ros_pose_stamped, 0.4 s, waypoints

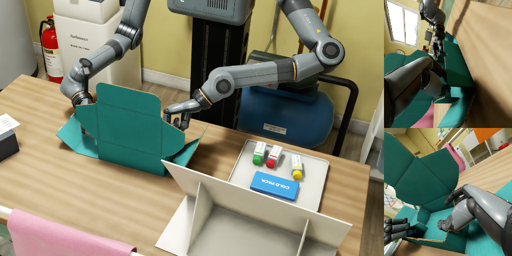R 589 -113 67, -2 96 -26, 100 0 -10, 28, tips 21 16 124, 26 77 125, 6 44 72, -13 40 65. L 548 63 60, 55 -2 -84, -19 97 -15, 0, tips 9 -41 122, 24 -47 122, 6 -45 63, -14 -43 57. Base. Camera 1552 480 1001, -73 -26 -64, -36 93 3
right_pose: {position: {x: 0.5890, y: -0.1126, z: 0.0671}, orientation: {x: -0.584, y: -0.539, z: -0.401, w: 0.456}}
right_gripper: {position: 0.0278}
right_thumb: {thumb_x: 0.0208, thumb_y: 0.0160, thumb_z: 0.1236}
right_index: {index_x: 0.0263, index_y: 0.0771, index_z: 0.1248}
right_middle: {middle_x: 0.0056, middle_y: 0.0436, middle_z: 0.0723}
right_ring: {ring_x: -0.0131, ring_y: 0.0401, ring_z: 0.0651}
left_pose: {position: {x: 0.5478, y: 0.0631, z: 0.0599}, orientation: {x: -0.113, y: 0.952, z: -0.045, w: 0.281}}
left_gripper: {position: 0.0000}
left_thumb: {thumb_x: 0.0093, thumb_y: -0.0407, thumb_z: 0.1218}
left_index: {index_x: 0.0236, index_y: -0.0475, index_z: 0.1222}
left_middle: {middle_x: 0.0056, middle_y: -0.0450, middle_z: 0.0632}
left_ring: {ring_x: -0.0136, ring_y: -0.0429, ring_z: 0.0567}
base: {forward: 0.0000, left: 0.0000, turn_left: 0.000}

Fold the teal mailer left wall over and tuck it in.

right_pose: {position: {x: 0.5892, y: -0.1139, z: 0.0522}, orientation: {x: -0.586, y: -0.529, z: -0.395, w: 0.470}}
right_gripper: {position: 0.0013}
right_thumb: {thumb_x: 0.0186, thumb_y: 0.0335, thumb_z: 0.1209}
right_index: {index_x: 0.0248, index_y: 0.0590, index_z: 0.1211}
right_middle: {middle_x: 0.0056, middle_y: 0.0440, middle_z: 0.0667}
right_ring: {ring_x: -0.0132, ring_y: 0.0401, ring_z: 0.0611}
left_pose: {position: {x: 0.5514, y: 0.0628, z: 0.0565}, orientation: {x: -0.113, y: 0.952, z: -0.044, w: 0.281}}
left_thumb: {thumb_x: 0.0196, thumb_y: -0.0661, thumb_z: 0.1110}
left_index: {index_x: 0.0221, index_y: -0.0273, index_z: 0.1094}
left_middle: {middle_x: 0.0056, middle_y: -0.0451, middle_z: 0.0632}
left_ring: {ring_x: -0.0134, ring_y: -0.0425, ring_z: 0.0567}
